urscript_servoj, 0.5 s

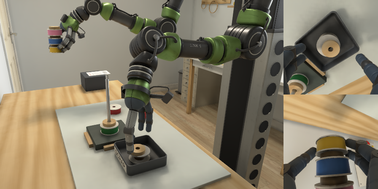R joints 7 18 96 -12 -59 -111, 728 -261 248, 58 35 -73, -52 86 0, 50, tips 0 -33 145, 12 34 147, -12 34 147. L joints 1 13 85 -29 -70 -131, 599 282 84, 0 0 -100, 69 73 0, 94, tips 0 56 145, 12 -54 146, -12 -55 146. Torso joints 752. Base. Camera 808 758 388, -39 -85 -34, -91 42 0
servoj([0.1215, 0.3167, 1.6718, -0.2168, -1.0337, -1.9338]) # right
rq_move(154) # right
set_thumb([0.000, -0.033, 0.145]) # right
set_index([0.012, 0.034, 0.147]) # right
set_middle([-0.012, 0.034, 0.147]) # right
servoj([0.0195, 0.2314, 1.4826, -0.5118, -1.2230, -2.2922]) # left
rq_move(65) # left
set_thumb([0.000, 0.056, 0.145]) # left
set_index([0.012, -0.054, 0.146]) # left
set_middle([-0.012, -0.055, 0.146]) # left
set_torso([0.752])
set_base([0.000, 0.000, 0.0000])

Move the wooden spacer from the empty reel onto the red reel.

servoj([0.1216, 0.3165, 1.6729, -0.2165, -1.0343, -1.9341]) # right
rq_move(183) # right
set_thumb([0.000, -0.020, 0.142]) # right
set_index([0.012, 0.022, 0.145]) # right
set_middle([-0.012, 0.022, 0.145]) # right
servoj([0.0229, 0.2359, 1.4224, -0.5215, -1.1714, -2.2655]) # left
rq_move(156) # left
set_thumb([0.000, 0.032, 0.129]) # left
set_index([0.012, -0.029, 0.130]) # left
set_middle([-0.012, -0.031, 0.130]) # left
set_base([0.000, 0.000, -0.0003])
